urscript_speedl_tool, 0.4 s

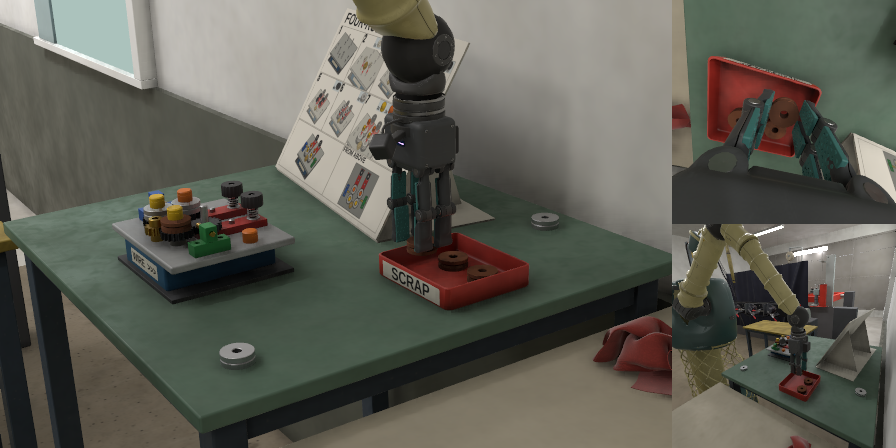R 86 453 1238, 0 100 -1, -52 0 86, 36. Base. Camera 1379, -2 34 94, 100 5 0

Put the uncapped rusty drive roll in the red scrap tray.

speedl(in_tool([0.000, -0.001, 0.012, 0.00, 0.00, 0.00]), a=5)
rq_move(186)
set_base([0.000, 0.000, 0.000])
